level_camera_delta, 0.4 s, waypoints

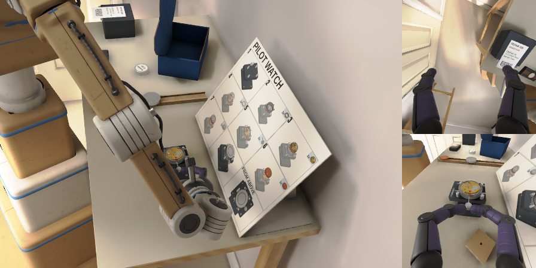R 6 787 647, -29 42 86, 95 0 33, 6, tips 0 -13 130, 0 10 130. L -355 609 1492, 0 100 0, 59 0 -80, 126, tips 0 75 146, 0 -74 147. Base. Camera 1693, 6 71 70, 100 -8 0

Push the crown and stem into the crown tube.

R500500504500500500494t500509494i500487492 L500500500500500500500 B500500500
